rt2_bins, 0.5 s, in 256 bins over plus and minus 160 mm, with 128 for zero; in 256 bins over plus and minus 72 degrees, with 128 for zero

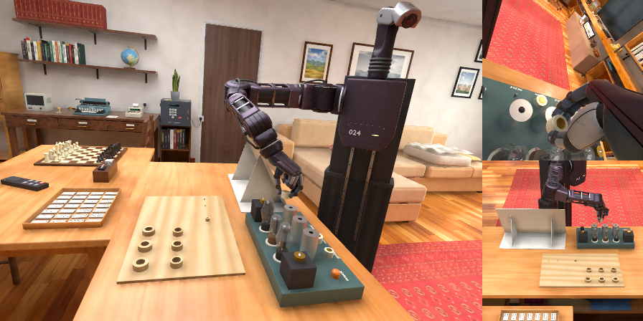R 411 -164 981, 1 1 -100, -19 98 0, 18, tips 12 23 104, 21 53 106, 5 54 106, -8 36 47, -18 35 42. Base. Camera 1074 27 1259, -85 -44 -28, -48 88 8

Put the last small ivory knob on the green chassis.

0 91 151 137 128 128 165 247 128 128 128 128 128 128 128 128 128 128 128 128 128 128 128 128 128 128
